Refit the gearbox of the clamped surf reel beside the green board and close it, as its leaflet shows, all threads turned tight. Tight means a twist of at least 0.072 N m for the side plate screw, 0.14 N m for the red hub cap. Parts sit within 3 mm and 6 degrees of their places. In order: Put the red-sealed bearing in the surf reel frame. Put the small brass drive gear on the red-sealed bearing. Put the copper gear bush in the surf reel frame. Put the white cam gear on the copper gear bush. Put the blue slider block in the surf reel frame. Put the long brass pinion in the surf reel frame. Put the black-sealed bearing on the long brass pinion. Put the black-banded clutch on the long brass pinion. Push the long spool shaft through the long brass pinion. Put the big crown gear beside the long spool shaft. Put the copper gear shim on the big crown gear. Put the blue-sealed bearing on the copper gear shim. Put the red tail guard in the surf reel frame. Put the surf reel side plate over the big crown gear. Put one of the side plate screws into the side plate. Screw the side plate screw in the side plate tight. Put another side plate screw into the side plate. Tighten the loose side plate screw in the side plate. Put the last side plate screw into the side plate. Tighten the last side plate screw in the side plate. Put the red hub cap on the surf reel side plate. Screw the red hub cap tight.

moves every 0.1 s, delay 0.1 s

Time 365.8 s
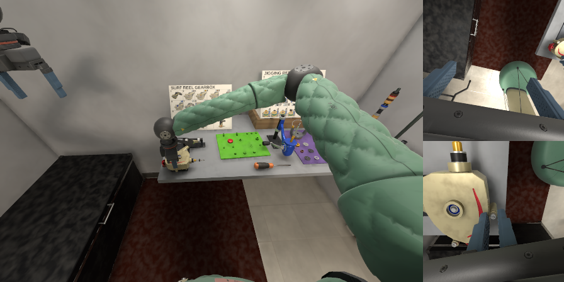C542 R458640361500600500536500407014e578548372 L368553360500600500600500506110e310535257 E496541

R501501501500443500500
R501502501499443500500e497497500
R501502501499443500500
R500501501500443500500
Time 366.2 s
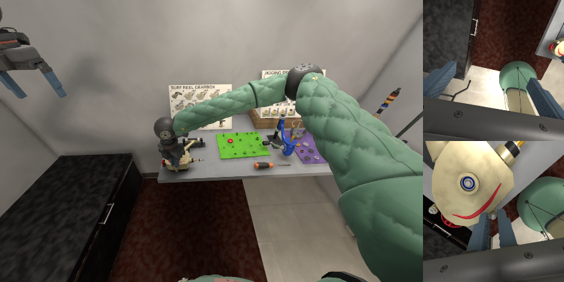C542 R458640361500600500593500462014e578547372 L368553360500600500600500506110e310535257 E496541

R501501501500444500500
R501501501500443500500e497496500
R501502501500443500500
R501502501500444500500
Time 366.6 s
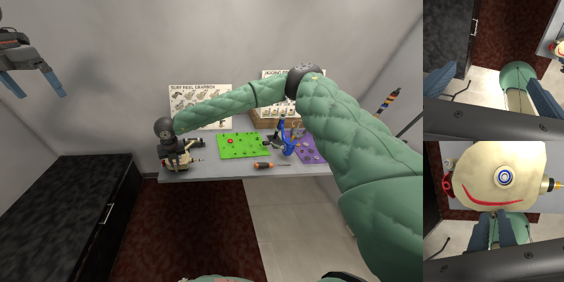C542 R458640361500600500591500540014e578547372 L368553360500600500600500506110e310535257 E496541

R501502501500443500500
R501501501500442500500e498496500
R501501501500444500500
R500501501500462500500
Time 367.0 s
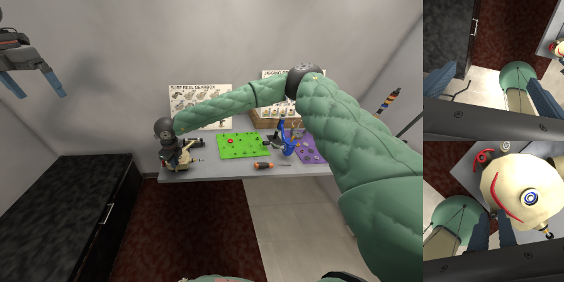C542 R459640361500600500533500594014e578547372 L368553360500600500600500506110e310535257 E496541

R500502501499484500500
hold
R501502501500500500500
hold
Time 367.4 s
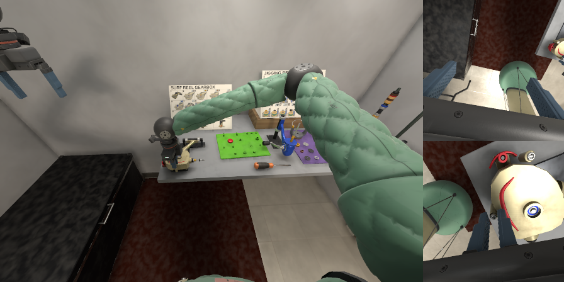C542 R458640361500600500510500600014e578547372 L368553360500600500600500506110e310535257 E496541

R501501501500501500486
R501501501500518500500
R501501501500540500500e498497500
R501502501500554500500
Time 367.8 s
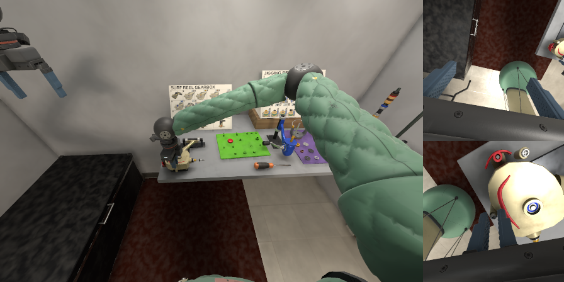C542 R458640361500600500526500597008e578547372 L368553360500600500600500506110e310535257 E496541

R501502501500556500500
R501502501500557500500e498498500
R501502501500557500500
R501502501500556500500
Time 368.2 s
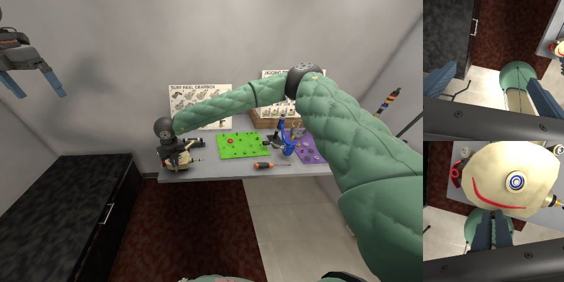C542 R458640361500600500587500549007e578547372 L368553360500600500600500506110e310534257 E496541

R501502501500557501500
R501502501500557501500e498497500
R501501501500557500500
R501501501500556500500
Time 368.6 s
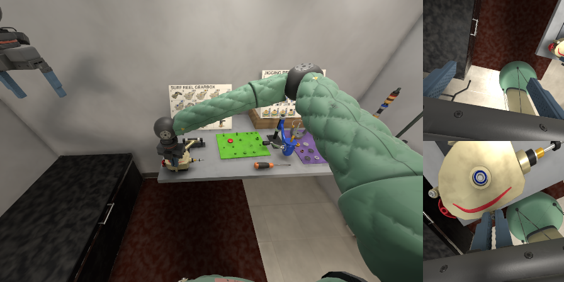C542 R458640361500600500595500470007e578548372 L368553360500600500600500506110e310535257 E496541

R501501501500557500500
R501501501500557500500e498499500
R501501501500558500500
R501501501500557500500
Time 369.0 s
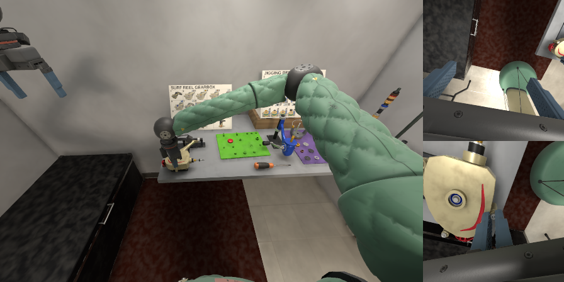C542 R458640361500600500544500410007e578548372 L368553360500600500600500506110e310534257 E496541

R501501501500557500500e497498500
R501501501500558500500
R501501501500556500500
R501501501500557500500
